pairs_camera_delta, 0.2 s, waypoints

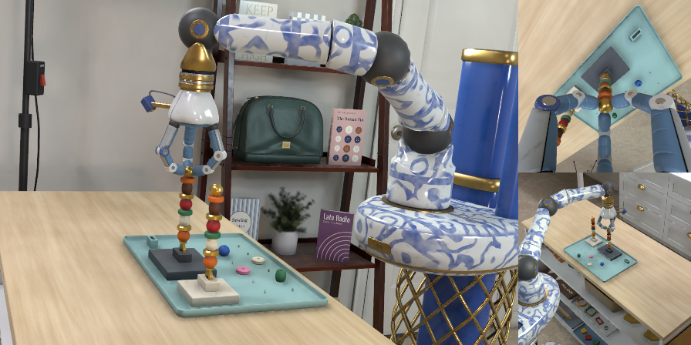R -124 3 1194, -10 98 18, 76 -4 64, 19, tips 0 -18 132, 17 9 134, -14 8 131. Camera 406, 9 -98 -18

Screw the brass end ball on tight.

position x=+0 y=+1 z=+0 rotation rx=+2.5 ry=-26.0 rz=-4.7 grip=+3 thumb thumb_x=+0 thumb_y=-1 thumb_z=+0 index index_x=+1 index_y=+0 index_z=+0 middle middle_x=-1 middle_y=+0 middle_z=+0
